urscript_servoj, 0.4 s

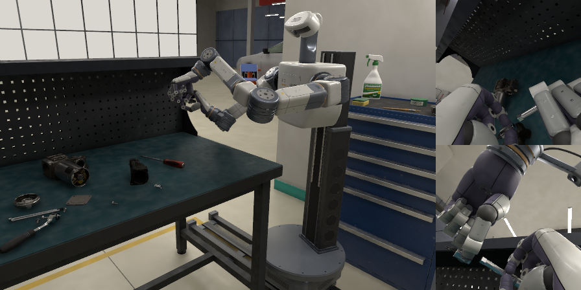R joints 46 21 -67 107 -71 -90 90, 608 -105 1056, 96 -28 -7, 0 -26 97, 0, tips 19 38 106, 19 53 108, 7 45 63, -10 43 56, -22 42 51. L joints 83 12 -62 91 41 -91 42, 625 -35 1055, 22 9 -97, -91 37 -18, 0, tips 21 -37 105, 19 -56 108, 6 -45 63, -10 -43 56, -22 -41 51. Torso joints 619. Base. Camera 912 1242 1283, -32 -90 -30, -94 34 0
servoj([0.8025, 0.3726, -1.1640, 1.8739, -1.2410, -1.5717, 1.5771]) # right
rq_move(255) # right
set_thumb([0.019, 0.038, 0.106]) # right
set_index([0.019, 0.053, 0.108]) # right
set_middle([0.007, 0.045, 0.063]) # right
set_ring([-0.010, 0.043, 0.056]) # right
set_little([-0.022, 0.042, 0.051]) # right
servoj([1.4541, 0.2033, -1.0905, 1.5968, 0.7154, -1.5825, 0.7321]) # left
rq_move(255) # left
set_thumb([0.021, -0.037, 0.105]) # left
set_index([0.019, -0.056, 0.108]) # left
set_middle([0.006, -0.045, 0.063]) # left
set_ring([-0.010, -0.043, 0.056]) # left
set_little([-0.022, -0.041, 0.051]) # left
set_torso([0.619])
set_base([0.000, 0.000, 0.0000])

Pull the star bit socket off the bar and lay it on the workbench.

set_thumb([0.021, 0.052, 0.098]) # right
set_index([0.022, 0.038, 0.097]) # right
set_ring([-0.011, 0.043, 0.056]) # right
servoj([1.4523, 0.2332, -1.0754, 1.6016, 0.7274, -1.5750, 0.7074]) # left
set_thumb([0.018, -0.048, 0.099]) # left
set_index([0.022, -0.042, 0.099]) # left
set_middle([0.006, -0.046, 0.061]) # left
set_ring([-0.010, -0.044, 0.054]) # left
set_little([-0.022, -0.042, 0.049]) # left
set_base([0.000, 0.000, 0.0001])
